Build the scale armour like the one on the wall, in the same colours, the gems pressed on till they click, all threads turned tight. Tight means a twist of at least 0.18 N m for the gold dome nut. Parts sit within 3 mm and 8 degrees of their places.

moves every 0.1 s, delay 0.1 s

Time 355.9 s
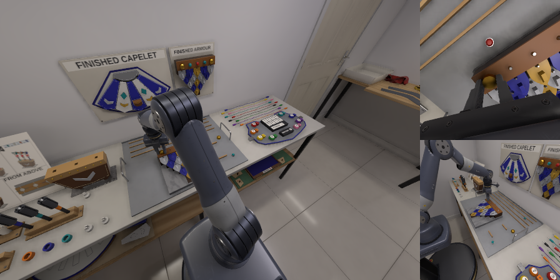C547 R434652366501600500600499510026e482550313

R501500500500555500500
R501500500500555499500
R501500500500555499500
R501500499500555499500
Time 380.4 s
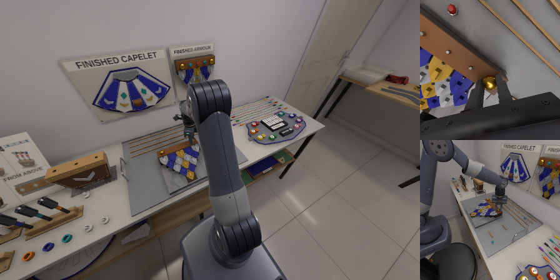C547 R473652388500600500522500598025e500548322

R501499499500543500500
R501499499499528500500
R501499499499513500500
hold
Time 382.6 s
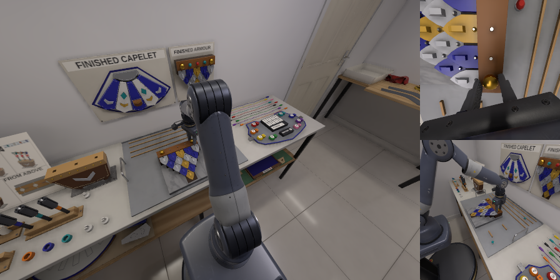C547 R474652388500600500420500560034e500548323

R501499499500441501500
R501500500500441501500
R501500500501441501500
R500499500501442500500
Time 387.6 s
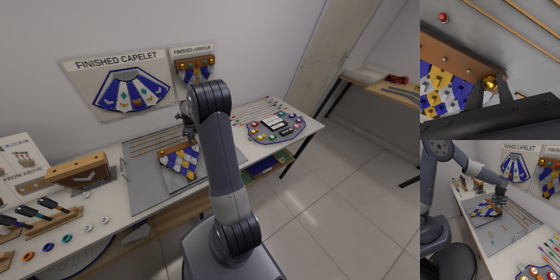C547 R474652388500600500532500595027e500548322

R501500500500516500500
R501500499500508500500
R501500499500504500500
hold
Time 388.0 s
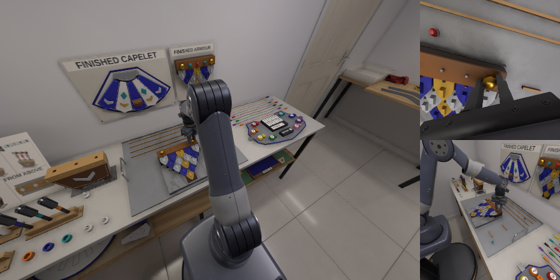C547 R474652388500600500550500587027e500548322

hold
R501500500500500500510
hold
hold
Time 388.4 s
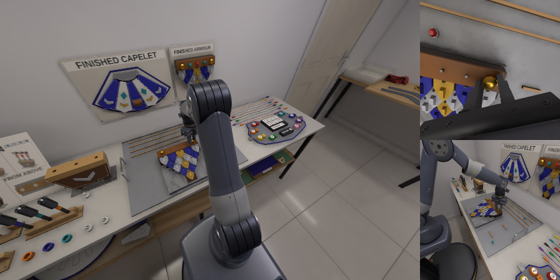C547 R474653388500600500550500586034e500548322

R500499499
R500493499
R500484499
R506477498500498500492
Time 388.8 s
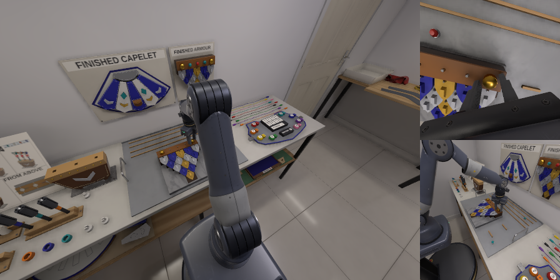C547 R474651388500600500551500586037e500548322

R515473497500493500500
R527481494500487500500
R539497490500481501500
R547509489500477501500
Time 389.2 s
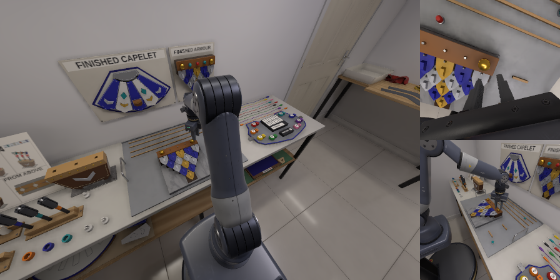C547 R482642386500600500538500593029e504544317

R550513489500476500500
R548514489500476499500
R548514488500476500500
R548513488500476500500
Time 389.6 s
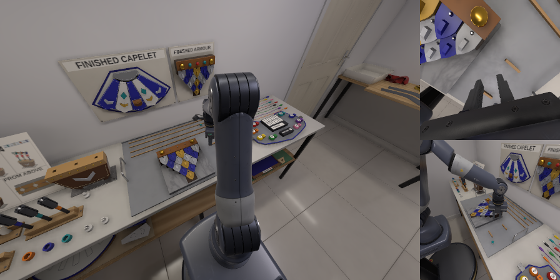C547 R503648382500600500502500600029e513541315

R548513488501476500500
R547514489501476500500
R547515489500476499500
R540518490500480499500
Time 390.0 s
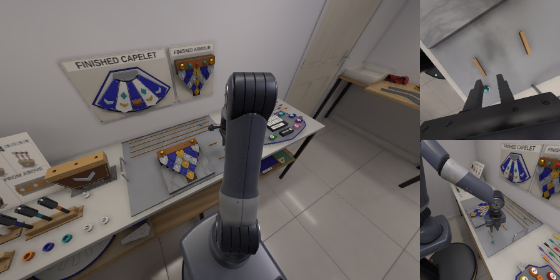C547 R524655377499600500466500594029e521540314

R526521493500487500500
R513517496500493500500
R504508499500497499500
hold
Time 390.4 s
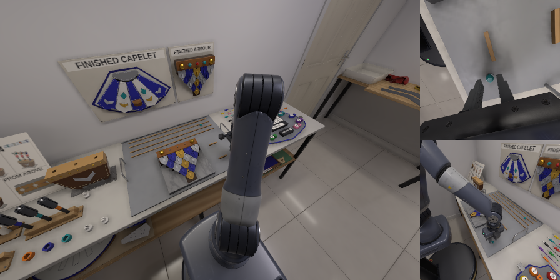C547 R534662375499600500450500587029e527543317

hold
hold
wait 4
R500504499
R500509499
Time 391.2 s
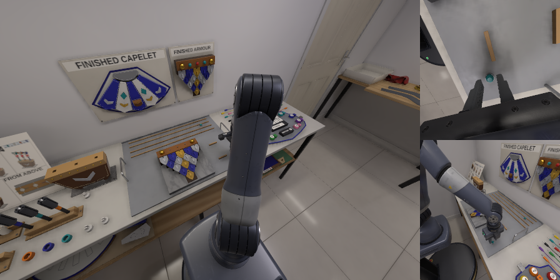C547 R534662375500600500450500587029e527543318

R500510499
R500509500
R500506500
R500504499500500500480
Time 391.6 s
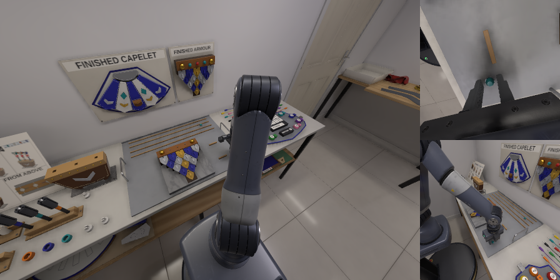C547 R534666375500600500450500587029e527544320

hold
hold
hold
R499498500
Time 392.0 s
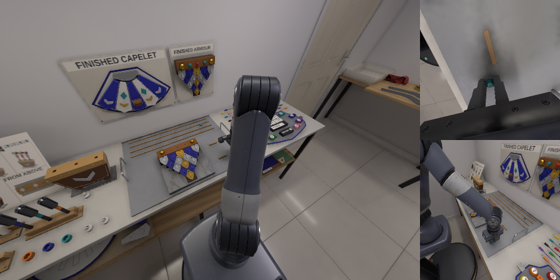C547 R534667375500600500450500587017e527545321

R495491501500498500500
R488483501500495500500
R473479503500489500500
R460479505500483500500
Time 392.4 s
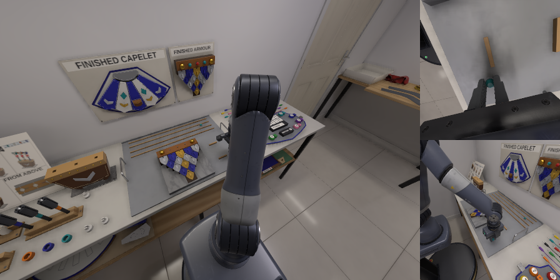C547 R530662375500600500445500584017e525543319

R454481505500481501500
R452482505500480501500
R451483506500480501500
R452483506500480500500
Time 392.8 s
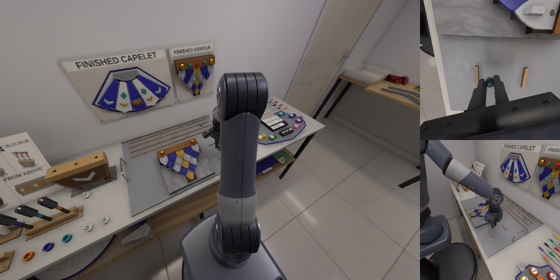C547 R512655377500600500426500567017e517541315

R452482505500480500500
R452482506500480501500
R452483506500480501500
R452486506500479501500
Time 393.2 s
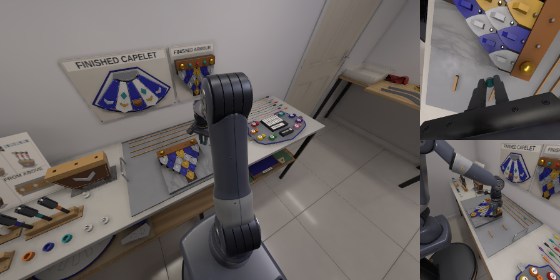C547 R488647380500600500407501538017e509541313

R451494506500479501500
R452503505500480501500
R465512503500485500500
R479517502501491500500
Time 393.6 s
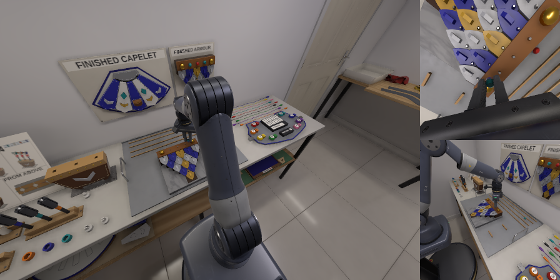C547 R469645382500600499401500511017e500544316

R490512501501496501500
R498504500500499501500
hold
hold
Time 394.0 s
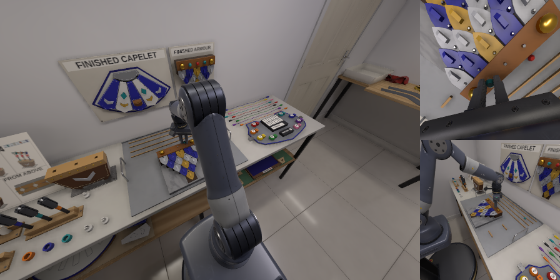C547 R463650383500600500400500503017e496547319

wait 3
R502499500
hold
R501499499
hold
hold
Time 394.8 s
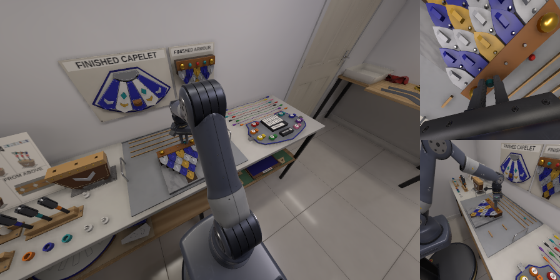C547 R464650383500600500400500503017e496547319

R501500499500499500500
R501501498500498500500
R501503498500498500500
R500505498
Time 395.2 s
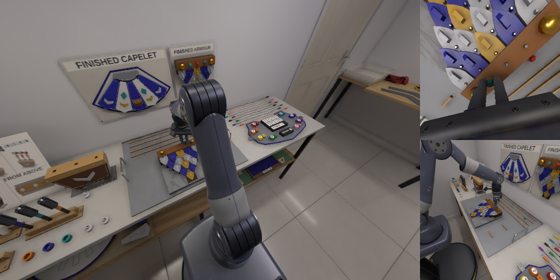C547 R464650382500600500400500501017e496547319

R500507499
R501508499
R501509499
R501512499
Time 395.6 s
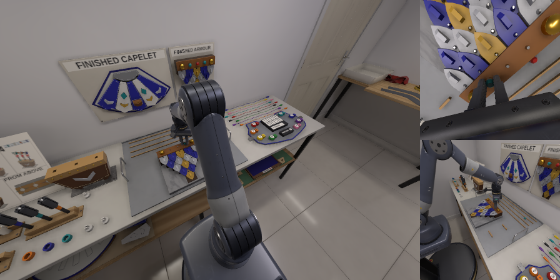C547 R463652383500600500400500500017e496548320

R501514499
R501514499499500499500
hold
R501512499
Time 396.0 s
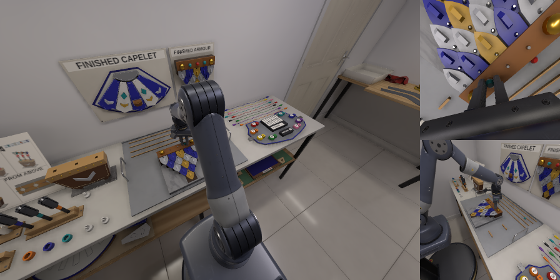C547 R463653383500600501400500500017e495548320

R501508499
R501504499
R501500499
R501498499
